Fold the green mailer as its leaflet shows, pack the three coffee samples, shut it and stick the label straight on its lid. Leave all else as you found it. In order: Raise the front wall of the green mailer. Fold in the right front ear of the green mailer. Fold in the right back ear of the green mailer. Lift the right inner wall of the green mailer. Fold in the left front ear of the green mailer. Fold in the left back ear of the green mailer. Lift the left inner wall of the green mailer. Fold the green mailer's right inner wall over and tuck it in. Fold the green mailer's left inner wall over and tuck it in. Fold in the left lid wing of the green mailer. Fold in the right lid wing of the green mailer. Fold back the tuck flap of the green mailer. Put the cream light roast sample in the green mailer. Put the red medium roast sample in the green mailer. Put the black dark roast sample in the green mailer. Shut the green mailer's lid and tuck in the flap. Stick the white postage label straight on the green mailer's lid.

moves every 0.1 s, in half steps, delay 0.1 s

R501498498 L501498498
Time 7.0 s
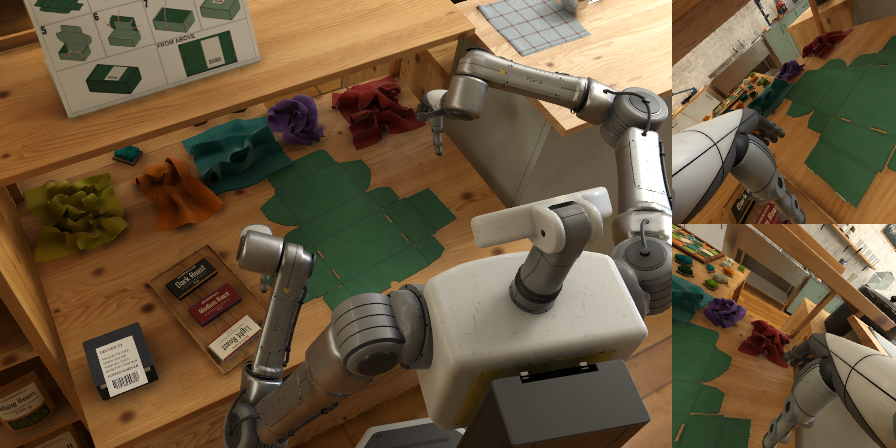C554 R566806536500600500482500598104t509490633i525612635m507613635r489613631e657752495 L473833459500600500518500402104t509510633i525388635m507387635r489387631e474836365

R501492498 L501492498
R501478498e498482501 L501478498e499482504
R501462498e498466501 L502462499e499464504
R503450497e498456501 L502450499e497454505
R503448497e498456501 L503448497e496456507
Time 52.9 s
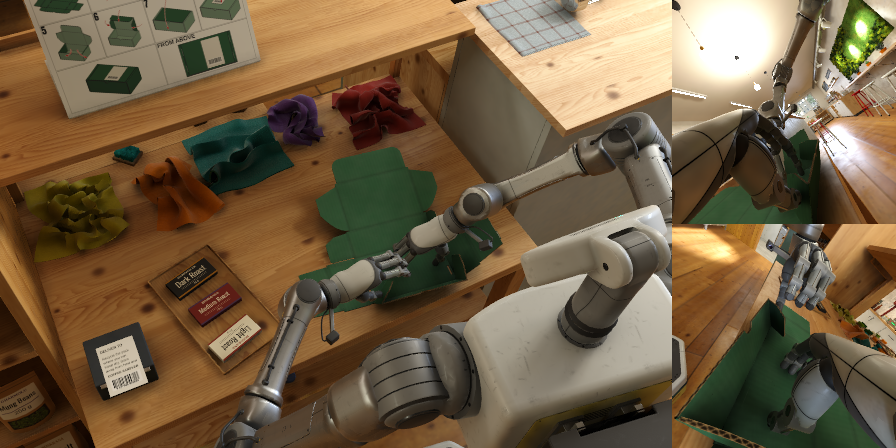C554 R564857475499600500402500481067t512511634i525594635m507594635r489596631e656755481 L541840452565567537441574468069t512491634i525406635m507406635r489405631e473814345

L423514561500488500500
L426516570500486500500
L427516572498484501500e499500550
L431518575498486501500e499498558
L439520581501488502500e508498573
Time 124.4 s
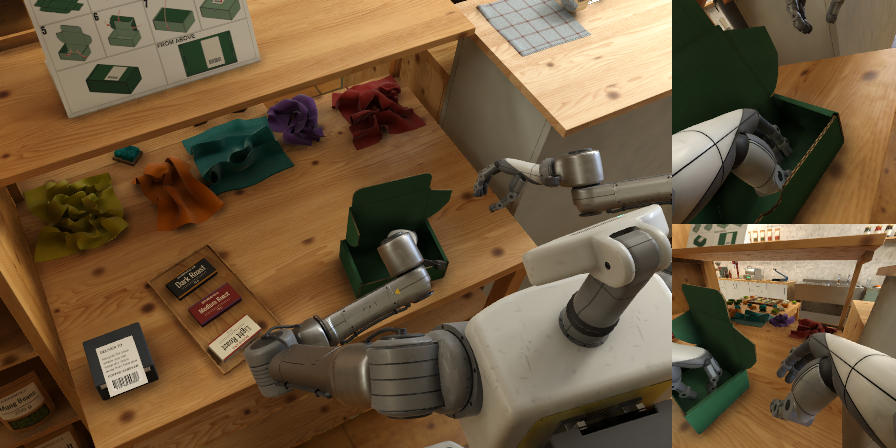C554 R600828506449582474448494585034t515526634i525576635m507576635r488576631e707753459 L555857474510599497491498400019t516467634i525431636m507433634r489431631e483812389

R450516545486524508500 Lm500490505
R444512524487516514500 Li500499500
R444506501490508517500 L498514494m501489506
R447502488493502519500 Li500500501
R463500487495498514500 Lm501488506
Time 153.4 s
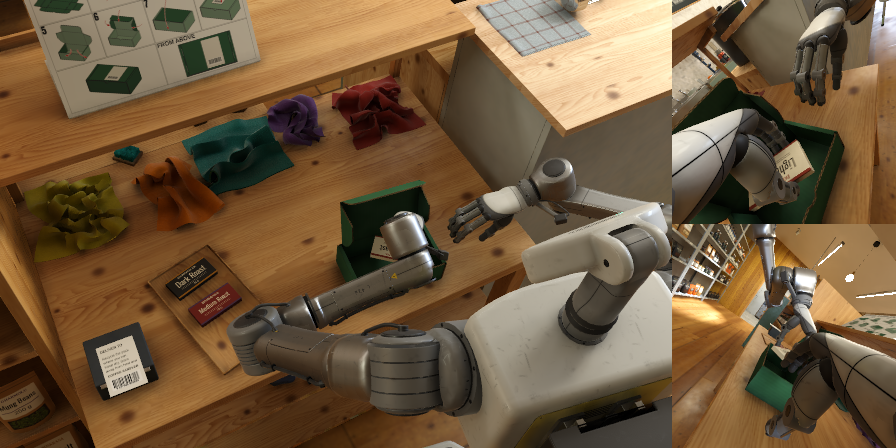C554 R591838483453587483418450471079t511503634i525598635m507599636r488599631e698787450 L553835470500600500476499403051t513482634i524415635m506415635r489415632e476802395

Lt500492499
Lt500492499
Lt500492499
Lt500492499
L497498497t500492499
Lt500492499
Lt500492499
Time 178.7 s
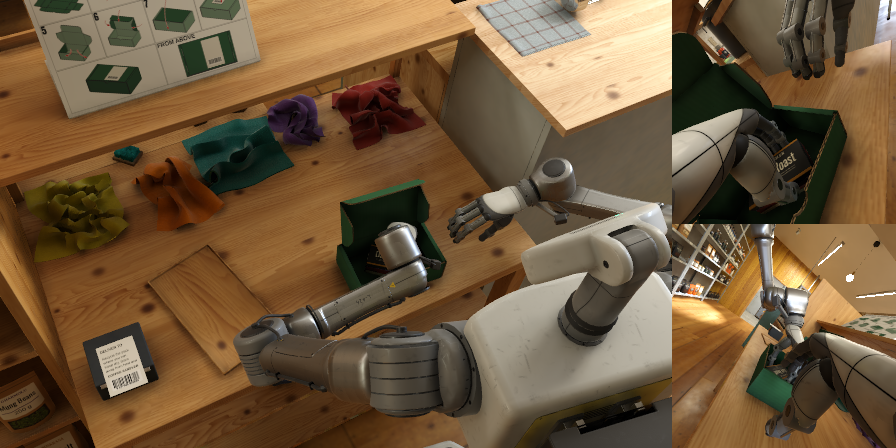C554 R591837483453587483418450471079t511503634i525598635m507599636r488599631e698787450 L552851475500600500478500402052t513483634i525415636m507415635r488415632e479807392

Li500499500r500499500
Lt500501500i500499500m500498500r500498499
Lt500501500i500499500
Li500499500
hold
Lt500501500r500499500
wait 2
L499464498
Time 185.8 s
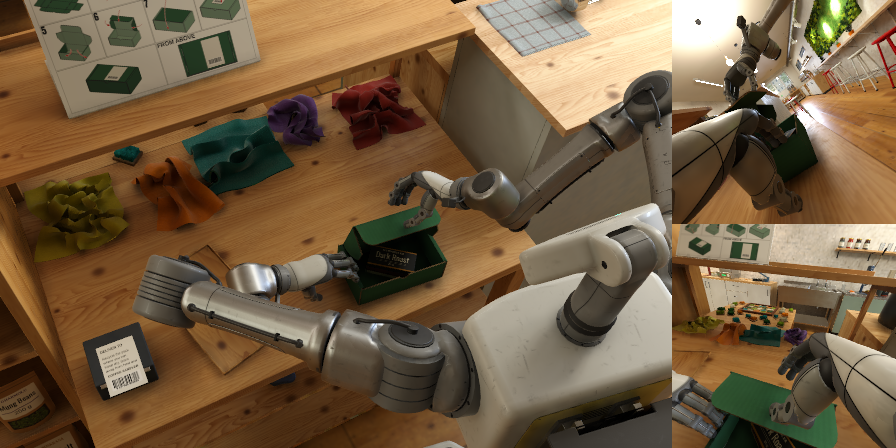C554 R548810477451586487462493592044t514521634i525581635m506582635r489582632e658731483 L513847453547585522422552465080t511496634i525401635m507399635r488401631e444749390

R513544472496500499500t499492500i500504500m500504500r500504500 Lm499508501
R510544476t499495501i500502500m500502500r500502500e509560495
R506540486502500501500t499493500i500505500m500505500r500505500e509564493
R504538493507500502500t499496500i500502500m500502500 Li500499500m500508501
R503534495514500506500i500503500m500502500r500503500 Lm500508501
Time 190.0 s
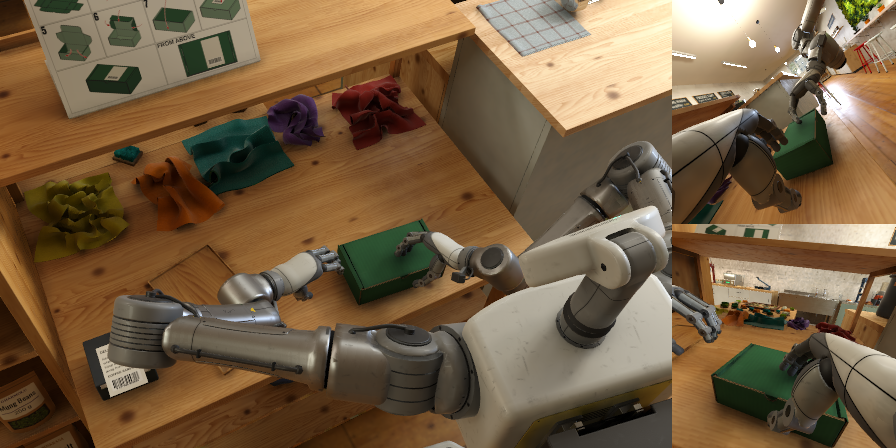C554 R554841463447585497463480591063t512511634i525590635m507591635r489597631e663770476 L504836449537586535438550440059t513486634i524409635m507411635r489408631e437745362

L489478489500470500500t500498500i500502500m500501500r500504500
L491478490500470500500t501486499i500508500m500504500r500507500
Rr498498501 L487476491500468500500t500499500i500502500m500502500r500501500
Rr498497501 L477478484501466502500t500500501i500503500m500504500r500503500
Rr497497501 L464482468502466501500t500501500i500501500m500500501r500503500
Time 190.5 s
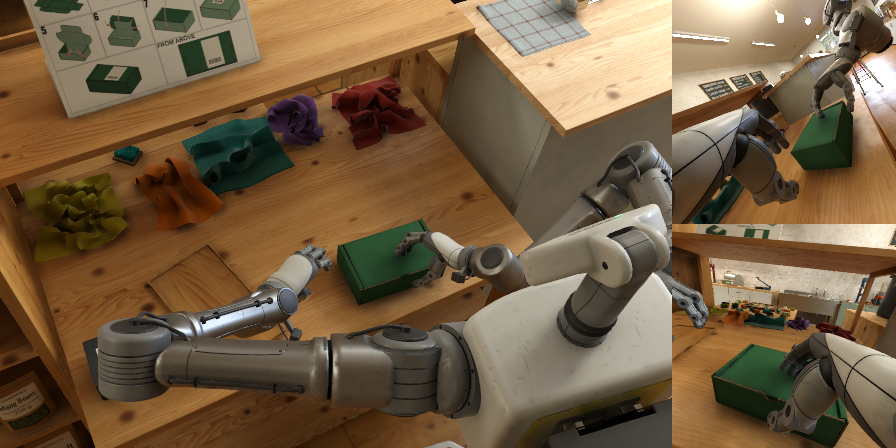C554 R554841463447585497462480590063t512511634i525590635m507591635r489597631e663769476 L500830447525586544458551425051t513481634i525414635m507414635r489412631e436737357

L452488453506468500500t501489499i500506500m500502500r500506500
L438496440511472501500t500499500i500502500m500502500r500501500
L427500431515474500500t500498500i500504500m500505500r500503500
L421502424517474502500t500495499i500504499m500503499r500503500
L422502422517476502500t500501500i500501500m500501500r500501500
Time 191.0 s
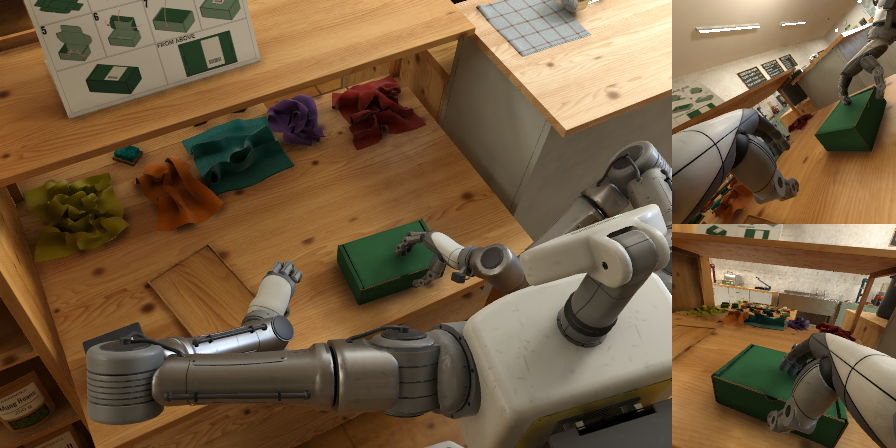C554 R554841463447585497462479590063t512511634i525590635m507591635r489597631e663769476 L485828435513583555477556421045t514479634i525418636m507417635r489416631e436733344

Rr497496500 L422504422517476502500t500499500i500502500m500502500r500503500
L422504422516476500500t500495499i500503500m500502500r500504500
L422504422516476500500t500501500i500501500m500500501r500501500
L420504422517476502500t500498500i500502500m500502500r500502500
L420504422517476502500t500498500i500502500r500502500
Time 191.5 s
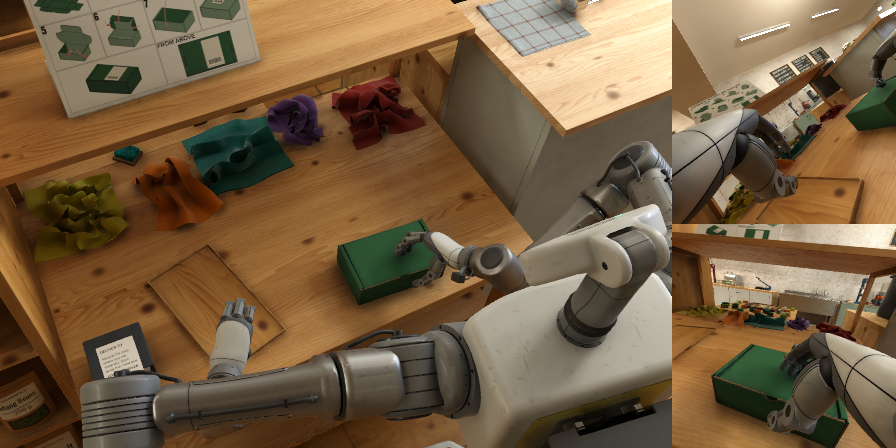C554 R554841463447585497462480590063t512511634i525590635m507591635r488597631e663769476 L461828413497572569496569428038t514475633i525422635m507420635r489421631e439730330

Rr498496501 L422506422517474502500t501487498i500507499m500504499r500504500
L423506424517474502500t500500501i500501500m500502500r500502500
L421504424517476502500t500500501i500502500m500505500r500503500
Rr498495501 L421504424517476502500t500497500i500503500m500502500
L423504424517474502500t500501500i500499500m500501500r500501500e499530498
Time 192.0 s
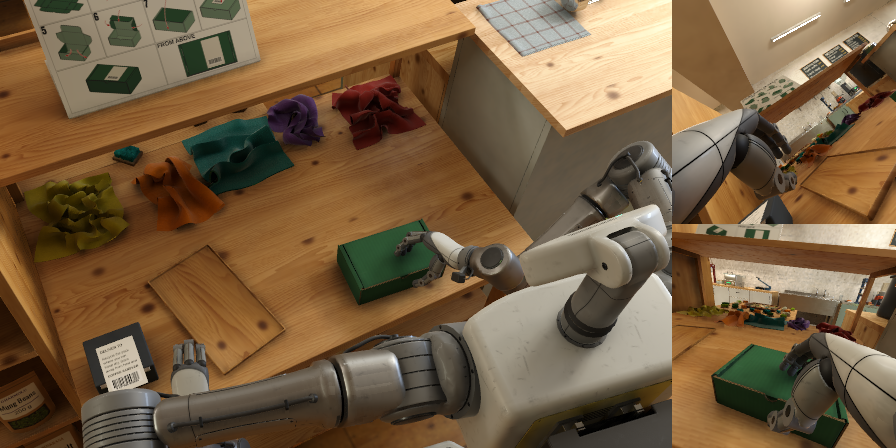C554 R554841463447585497462480590063t512511634i525590635m507591635r489597631e663769476 L439828393480561577510579439030t515472634i525426635m506425635r489425631e439734325

L423506426516474500500t500499500i500502500m500502500r499503500
L426510433515476500500t500499500m500501500
L436524449513480501500t501487497i499507499m500504499r500503500
L450540476509486502500t500499500i500500501m500501500
L467562507504492501500t500497500i500502500m500502500
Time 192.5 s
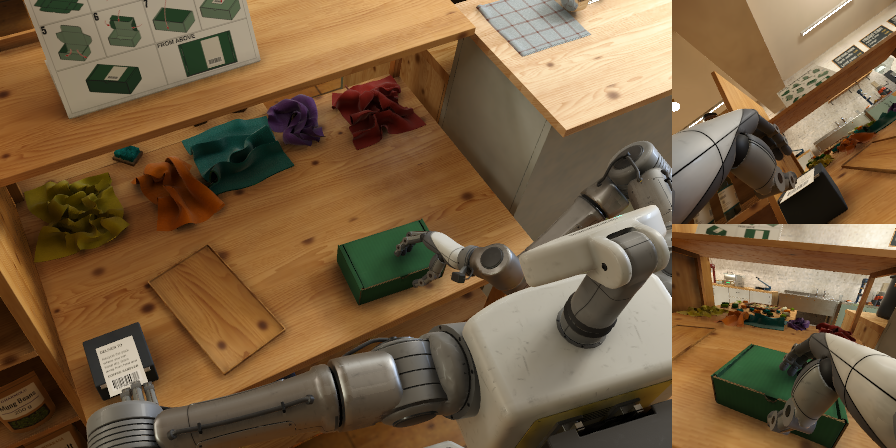C554 R554841463447585497462479590063t512511634i525590635m507591635r489596631e663769476 L419832377465551579521586453019t516464633i524431635m506428635r489428631e439744325

L479562522t500489497i500507498m500504499
Rr497495500 L493538519t499504501i501500500m500501500
hold
hold
hold
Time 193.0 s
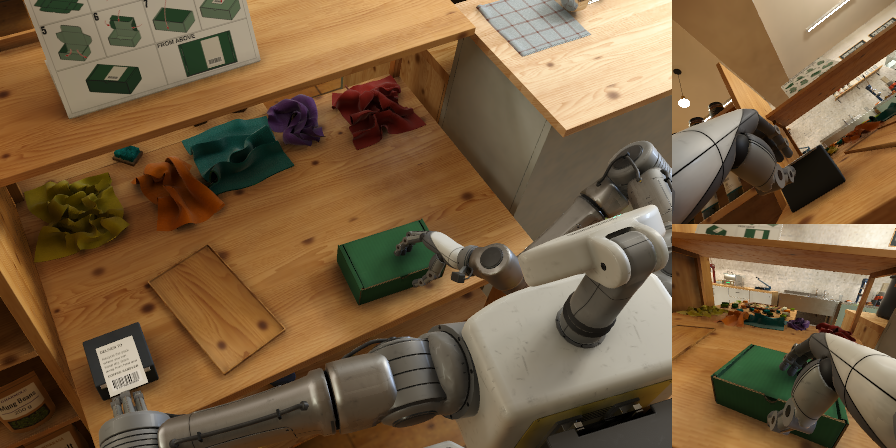C554 R554841463447585497462479590063t512511634i525590635m507591635r489596631e663769476 L415842380463550578521587455021t516467634i525431635m506429635r489429631e440753327

Rr498495501
hold
L502498501
Rr498494501
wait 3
Le506502478
Le512504459
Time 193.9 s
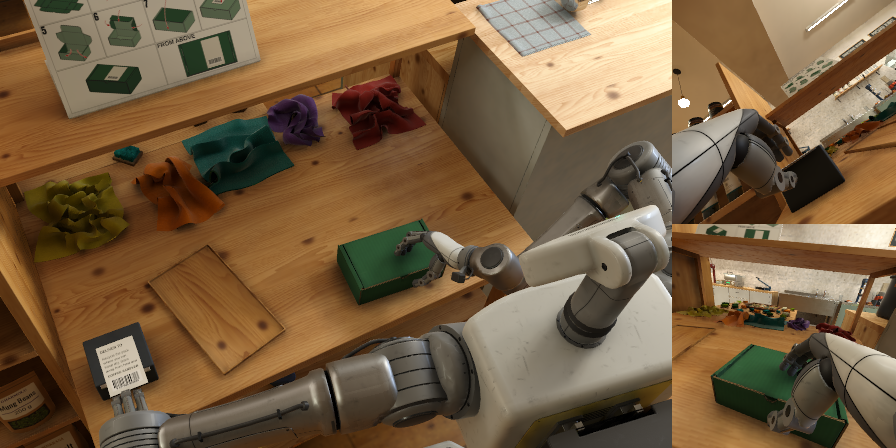C554 R554841463447585497462479590063t512511634i525590635m507591635r489596631e663769476 L415842380463550578522587455024t515469634i525430635m506429635r489429631e440754325

Le513504457
Le516506452
L502498499e518508452
Le520510451
Le521512455
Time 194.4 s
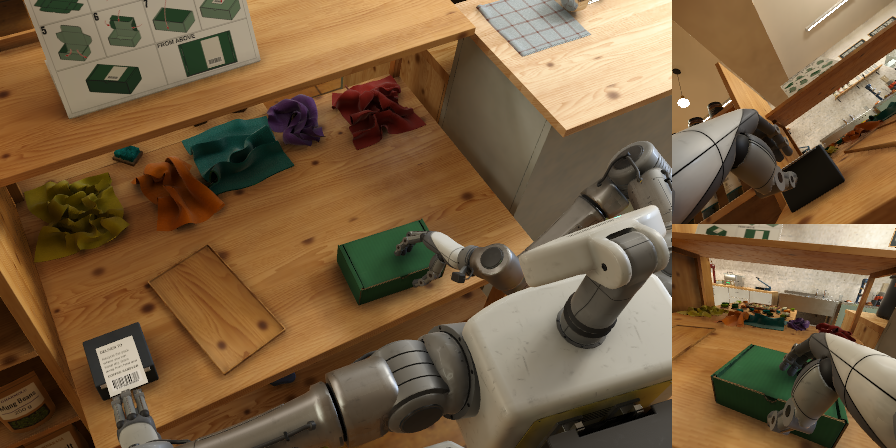C554 R554841463447585497462479590063t512511634i525590635m507591635r489596632e663769476 L415842380463550578521586455024t515469634i525430635m506429635r489429631e445755313

Le525516449
Le529518446
Rr497495500 Le533522445
Le534526449
Le539532448
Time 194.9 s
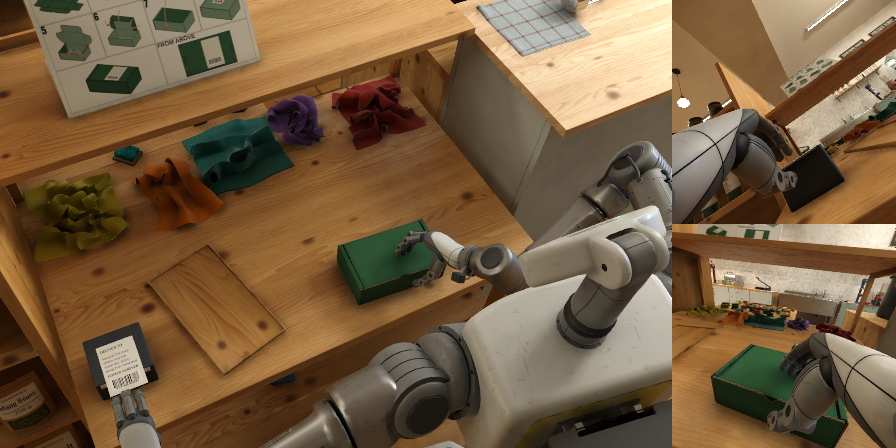C554 R554841463447585497462479590063t512511634i525590635m507591635r489596632e663769476 L415842380463550578522586454024t515469634i525430635m506429635r489429631e450758302

L504498499e547538445
Le553542446
Le553544452
L501498498
hold
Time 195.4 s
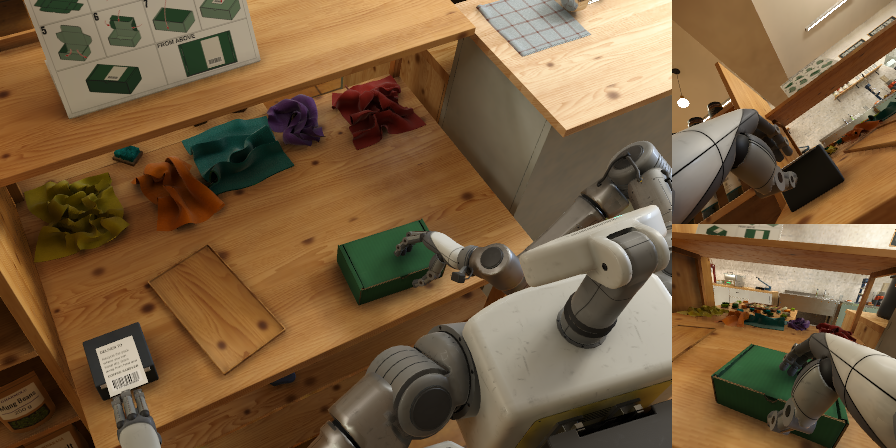C554 R554841463447585497462479590063t512511634i525590635m507591635r488596631e663769476 L415842380463550578521586454024t515469634i525430635m506429635r489429631e463767288

Rr498494501
Rr498494501
Rr498494501
L498498509t500499500m500501500r500501500
L485498535i500501500
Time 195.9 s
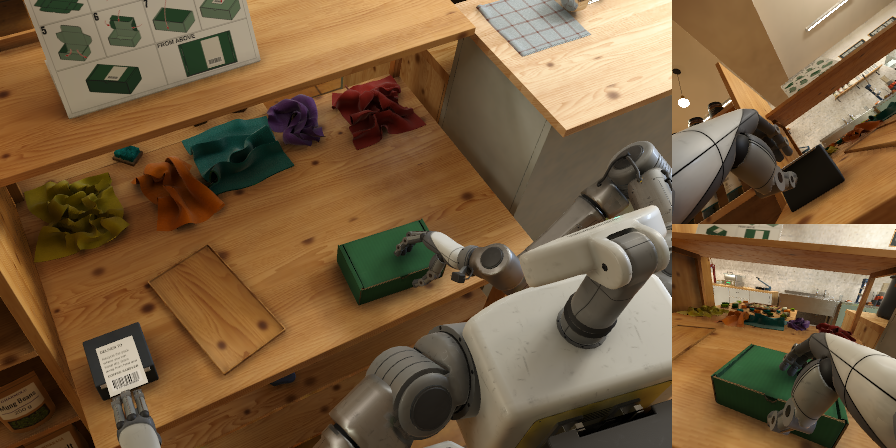C554 R554841463447585497462479590063t512511634i525590635m507591635r489596631e663769476 L414842381463550578521587455024t515469634i525430635m506429635r489429631e464768287

L478498554500498500500t500498500i500502500m500502500r500502500
L479498551t500496499m500500501
L485498535t500499500
Lm500501500
L501496502
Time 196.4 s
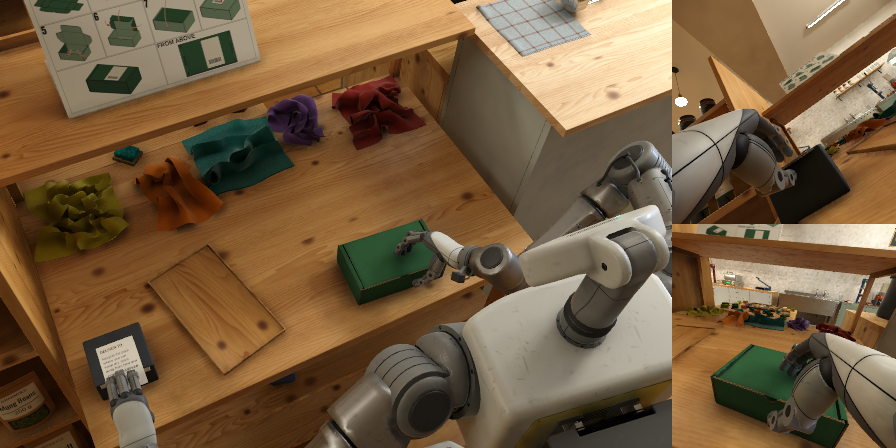C554 R554841463447585497462479590063t512511634i525590635m507591635r489596631e663769476 L409842391462550578522587455020t516467634i525432635m507430636r489431631e462773292

hold
Lt500498500i500503500m500503500r500503500
Lt501495500i500505500m500505500r500505500
Lt500498500i499501500m500501500
Rr498494500 Lt501494498i499503499m500501499
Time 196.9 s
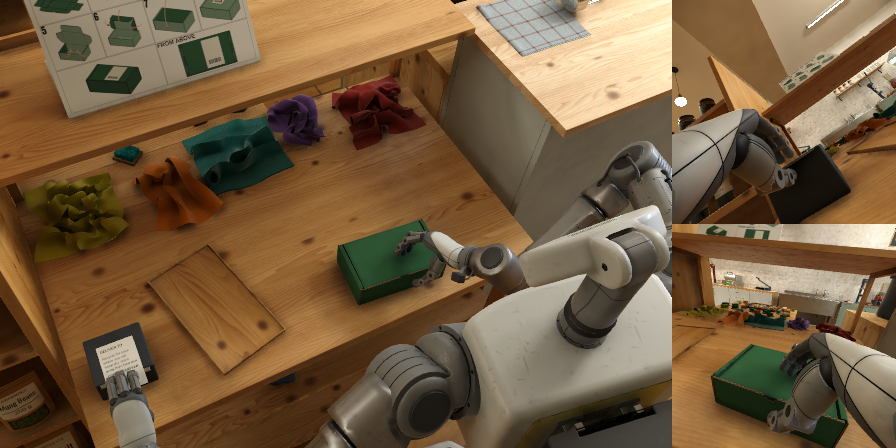C554 R554841463447585497462479590063t512511634i525590635m507591635r489596631e663769476 L410842391462550578522587455014t516465634i525435635m506435635r489434631e462773293

Lt500499500i500501500m500501500
Lt500497500i500503500
L502498499t500494499i500504499m500503500
Lt500501500i500501500m500501500
Lt500499500i500502500m500503500r500503500
Lt500499501i500502501m500504500r500505500
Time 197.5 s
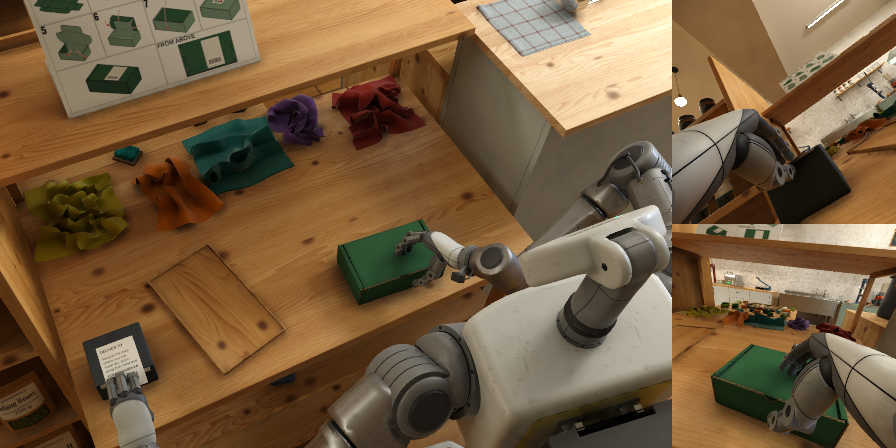C554 R554841463447585497462479590063t512511634i525590635m507591635r489596631e663769476 L409842391462550578522587455006t517460633i525438635m506437635r489436631e462773293

Lt500498501i500504500m500505500
Lt500497500i500505500m500505500r500505500
Lt501496500i500501500m500499500r500505500
Lt501494500m500499500
Lt500497499i499503499m500502499r500504500
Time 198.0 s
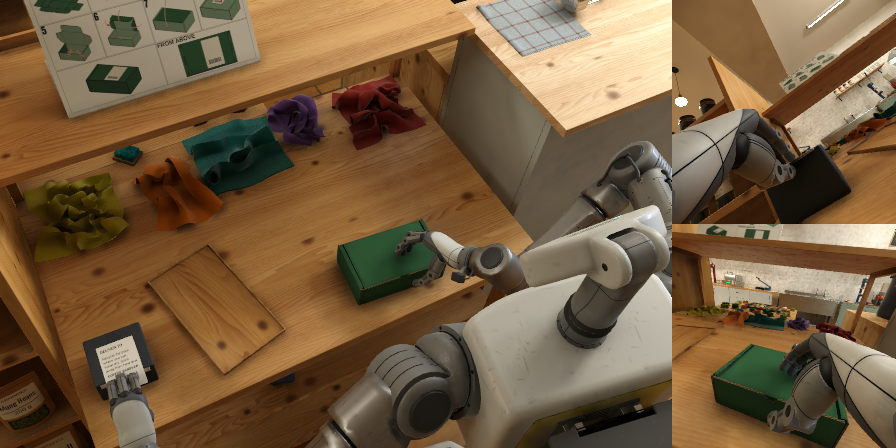C554 R554841463447585497462479590063t512511634i525590635m507591635r489596631e663769476 L410842391462550578522587455003t517460635i525440636m507440636r489443632e462773292

Lt501492497i499508498m500505499r500502499
Rr498494501 Lt501487495i498511496m500506498r500504498
Lt501485494r500504498
Lt501486495r500503499
Lt501488496
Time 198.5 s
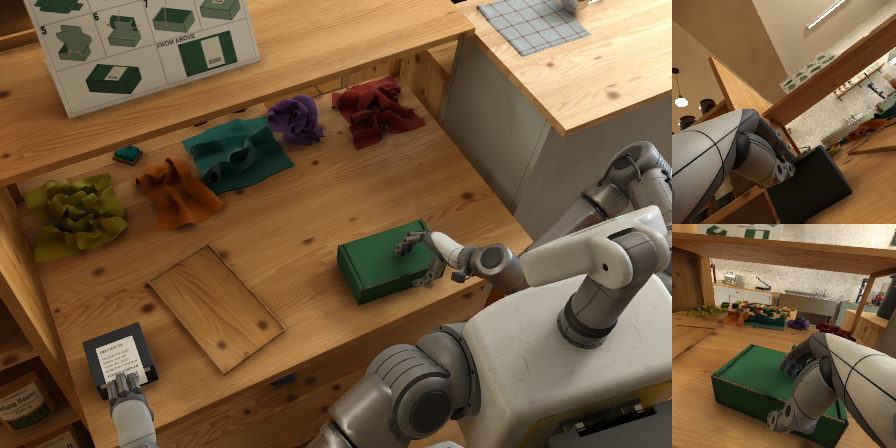C554 R554841463447585497462479590063t512511634i525590635m507591635r489596631e663769476 L409841391462550578521587455000t517457634i525442636m507441635r489444631e462773293

Lt500489496
Lt500489496
Rr497493501 Lt500489496
R503498497 L505498495t500489496
R505478495 L511490480t500489496r500504498
R508462492498500499500t500499500i500501500m500501500r498495500 L518480468t500489496m499504498
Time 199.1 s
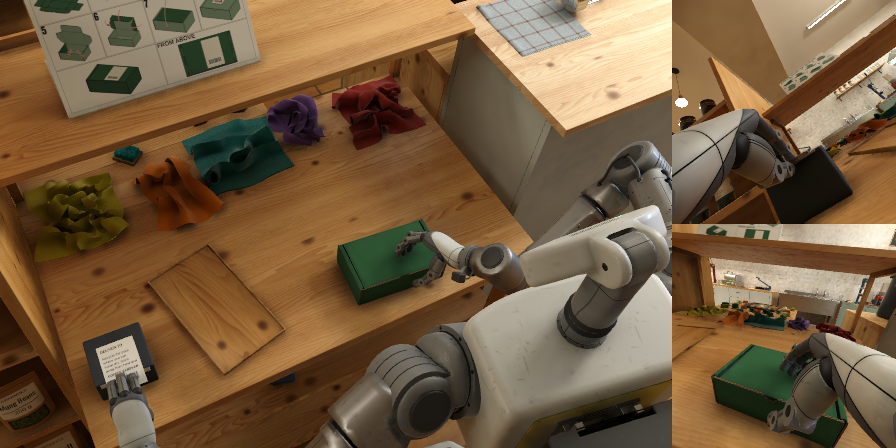C554 R555839463447585497462480591063t512511634i525590635m507591635r486591632e664768476 L410841391462550578521587455000t517456634i525442635m507441635r489444632e462772292

R514458492501498498500r501502499e507466511 L524470458t500489496m499505498
R522468498503496497500t500498500i500502500m500502500r502507499e511464509 L521464463t500489496m500503499r500503499
R530486512505492495500t499497500i500503500m500503500r502507499e522462506 L513462473t499490497m500503499r500499500
R533500522508488492500m500502500 L512460482t499490496r500499501
R536504525509488489500t499495500i500505500m500504500r501505500 L510456485t499490496
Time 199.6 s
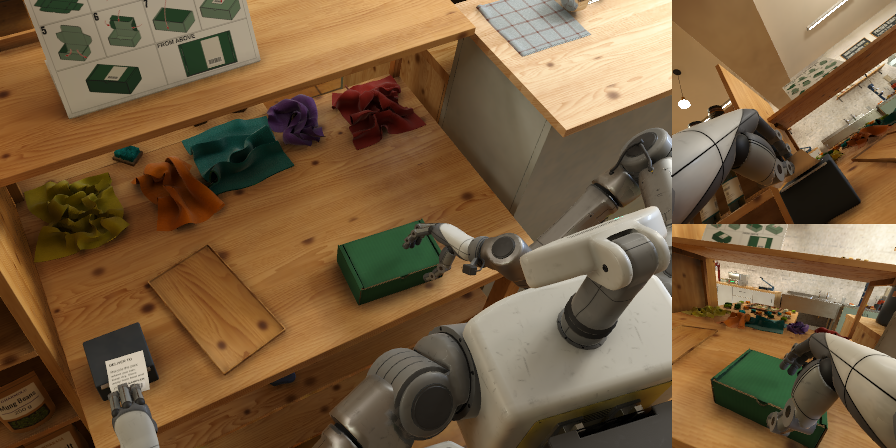C554 R560833465452587497457479587069t512509634i525593635m507594635r488597631e668759477 L414832382462550578522586455000t518455633i524443635m506442635r489446630e462760285

R537504523508488492500t500499500i500501500m500501500r501501500 L507452488t499490496m500504498
R539502520508488492500t499496500i500504500m500504500r500504500e527468499 L503444497t499490496
R539504520509488489500t500499500i500501500m500501500r500501500e523468500 L510444514501502502500t499490496r500501500
R537504521509488489500t499495500i500505500m500505500r500504500e525468499 L529458538501504502500t499490496
R537504523508488492500t500499500i500501500m500501500r500501500e524472497 L549474557502506499500t498490497e489492513
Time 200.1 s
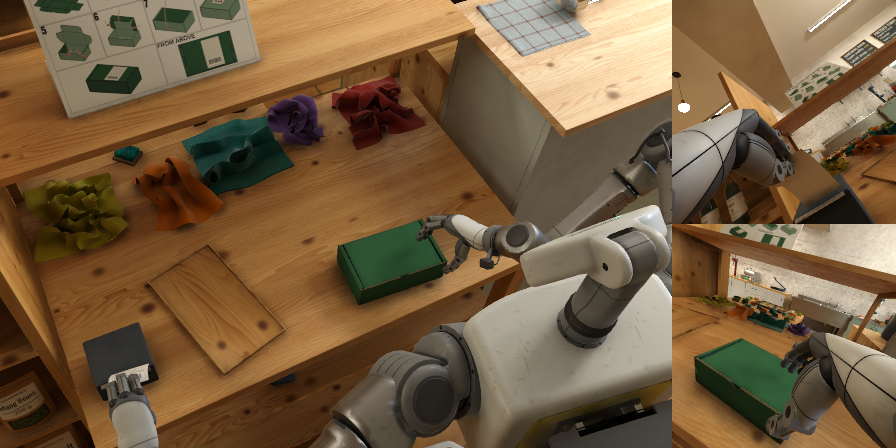C554 R569835470459591499446477581076t511505634i525597635m507597635r489601631e674753477 L416820383463550578521586454000t518456633i524444635m507443635r489446631e461750284

R539502522508488492500t499496500i500504500m500504500r500504500e524470496 L565486569502508499500t498490497r500501500
R539504520508488492500t500499500i500501500m500501500r500501500e524472496 L577494574500508500500t498490497
R539504520510488491500t499495500i500504500m500505500r500505500 L581498575500508500500t498490496
R537504521509488489500t500499500i500501500m500502500r500501500 L580498578500510500500t498489496r500501500
R537504521508488490500t499496500i500504500m500505500r500504500 L580498578500510500500t498489496
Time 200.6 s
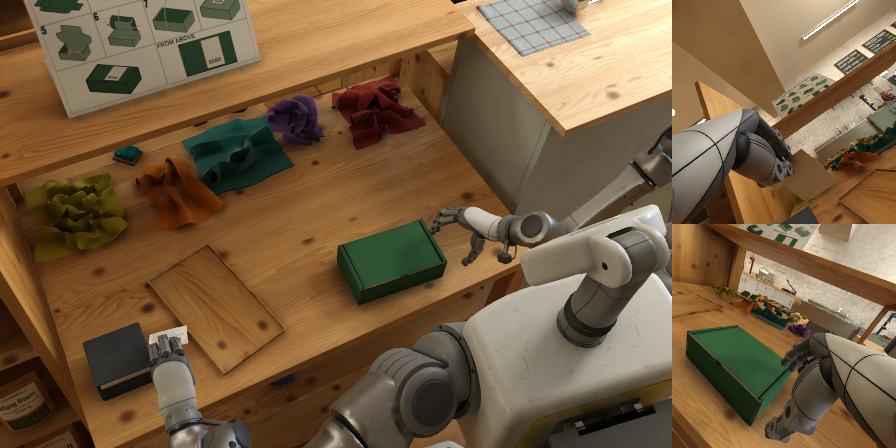C554 R580836477468595503434475571086t510500634i525602635m507602635r489606631e682745475 L436818405468550581518587453000t518456634i524444635m507443635r489448631e459756288

R537504521508490492500t500499500i500502500m500501500r500501500 L580496578500510500500t498490496
R537502521508490492500t499495500i500505500m500505500r500505500 L581496577500510500500t498490496r500501499e489550536
R531502516506490492500t499493500i499504501m500507500r500506500 L580498578500510500500t498490496
R519500509505494495500t499492499i499507500m500508500 L580498578499510498500t497490496i499506498
Ri500505499 L577498576499510498500t497490496
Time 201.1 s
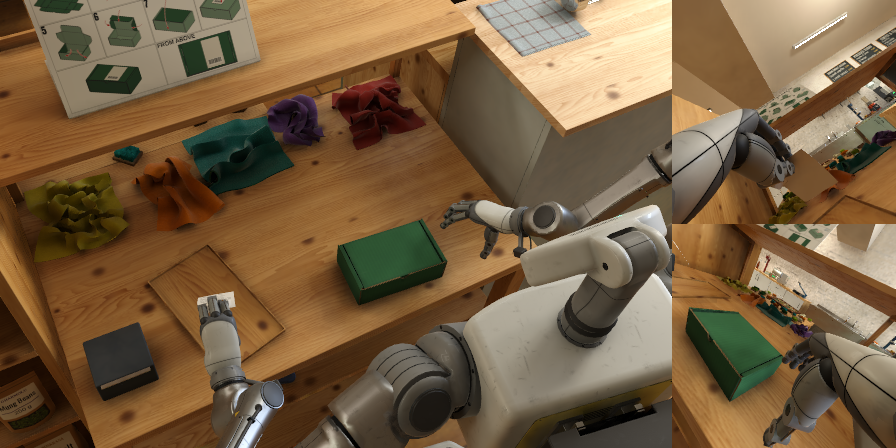C554 R588837482474596507427476564102t509492634i525609636m507610636r488612631e687741473 L457818426474550583514587452000t518456633i524444635m507443635r489449630e458771297

R502500499i500503499 L579498576500510500500t497490496r500499500
L580498573500508500500t497489496
L585498568500506500500t497489497
L584500558t497489497
L586500547t497489496
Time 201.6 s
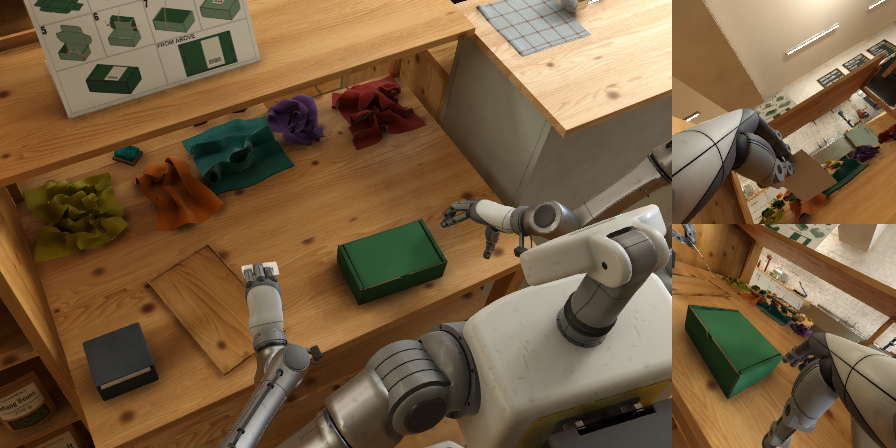C554 R588838482475596507427476564104t509490633i525610636m507612636r488613631e687741473 L478818444478549584512587452000t518456634i524444635m507443635r489448630e458787311

L588498540499500498500t497489496i499507498m499504498r500499500
L588500534499498498500t497489496m499505498
L590500531500496500500t496489496
L590498531500496500500t496489496i499507497
L590498531500496500500t496489495m500504498
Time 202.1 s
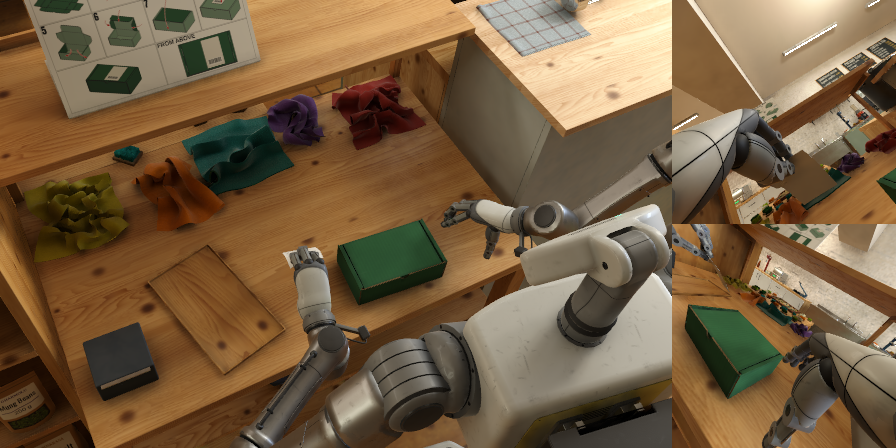C554 R588838482475596507427476564104t509490633i525610636m507612636r488613631e687741474 L499818453476549584513587452000t518456634i525444636m506443635r489447630e465802322

L590500531500496500500t496489495
L590500531500496500500t496489496i499506498
L589500529499494498500t496488496i499505498
L589500529500494500500t496488496
L589498529500496500500t496488496
